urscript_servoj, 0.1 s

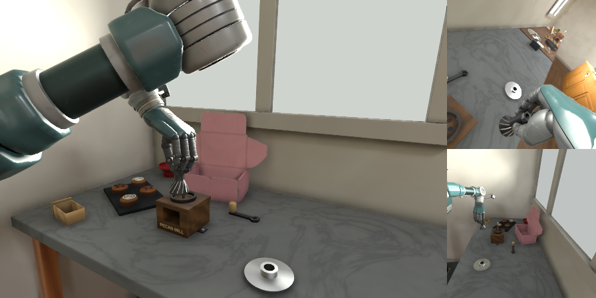R joints 133 46 -122 122 -85 109 -34, 431 -229 218, 0 0 -100, 13 -99 0, 12, tips 15 33 124, 21 60 126, 4 60 125, -12 55 122, -28 57 109. Torso joints 654. Base. Camera -44 -585 398, 87 44 -23, 46 -89 1
servoj([2.3226, 0.8086, -2.1223, 2.1257, -1.4828, 1.8987, -0.6005])
rq_move(222)
set_thumb([0.015, 0.033, 0.124])
set_index([0.021, 0.060, 0.126])
set_middle([0.004, 0.060, 0.125])
set_ring([-0.012, 0.055, 0.122])
set_little([-0.028, 0.057, 0.109])
set_torso([0.654])
set_base([0.000, 0.000, 0.0000])

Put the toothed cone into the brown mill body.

servoj([2.3360, 0.6915, -2.1110, 1.9689, -1.4592, 1.8714, -0.7049])
rq_move(255)
set_thumb([0.016, 0.046, 0.120])
set_index([0.020, 0.052, 0.123])
set_middle([0.005, 0.055, 0.123])
set_ring([-0.012, 0.055, 0.121])
set_little([-0.027, 0.057, 0.109])
set_torso([0.656])
